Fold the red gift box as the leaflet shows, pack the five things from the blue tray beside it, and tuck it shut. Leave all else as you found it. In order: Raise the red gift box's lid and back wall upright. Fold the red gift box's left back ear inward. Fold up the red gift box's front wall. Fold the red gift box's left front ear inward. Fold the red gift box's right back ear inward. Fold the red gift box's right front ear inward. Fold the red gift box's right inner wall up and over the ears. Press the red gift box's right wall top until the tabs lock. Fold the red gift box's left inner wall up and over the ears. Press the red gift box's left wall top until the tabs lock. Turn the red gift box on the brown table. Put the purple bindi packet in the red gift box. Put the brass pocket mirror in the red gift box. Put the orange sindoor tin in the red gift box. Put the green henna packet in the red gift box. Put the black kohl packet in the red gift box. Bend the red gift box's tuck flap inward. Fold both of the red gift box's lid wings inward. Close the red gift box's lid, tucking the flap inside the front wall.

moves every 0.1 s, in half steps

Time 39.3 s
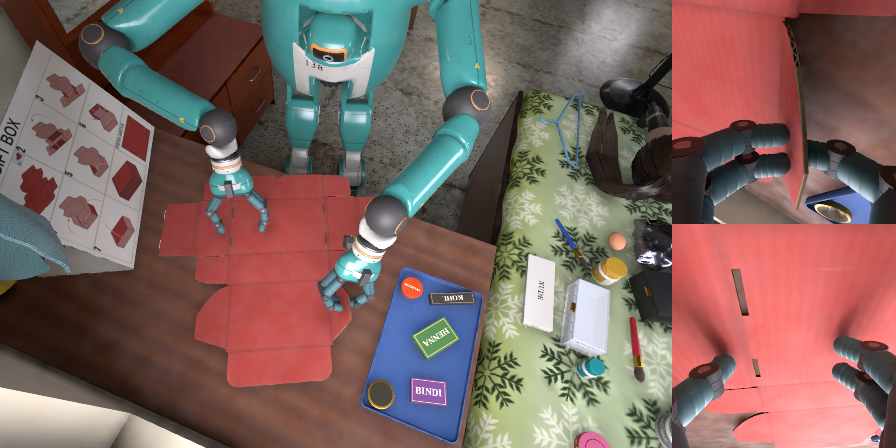C560 R458692359510590457599494512076t500453645i512546646m488546646e391630426 L514690312470585456593536505001t500515629i512496630m488497629e575633396

L503448526469508504500
L502440535468512506500
L502438544468518506500
L501440552468522506500t500494497i500505498m500504499
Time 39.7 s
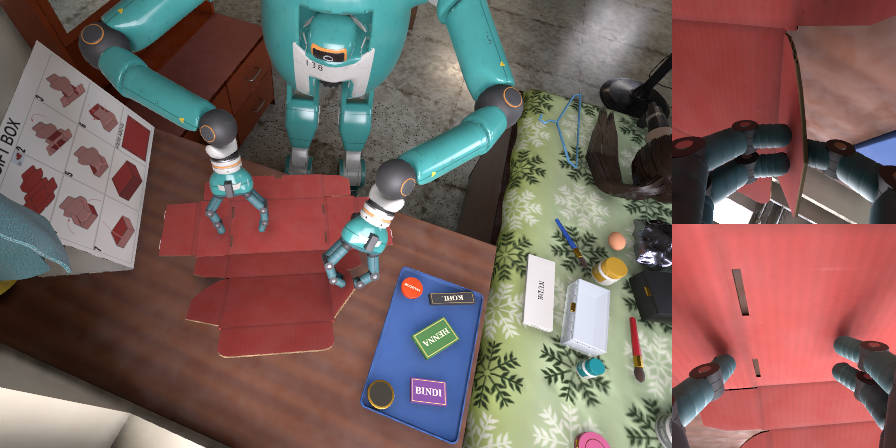C560 R458692359510590457599494512076t500453645i512546646m488546646e390630426 L514677321461570441591538486001t500515629i512497629m488497630e594634400

L500446561472526502500
L500454565475528496500
L499464569476528490500
L497474568477526488500
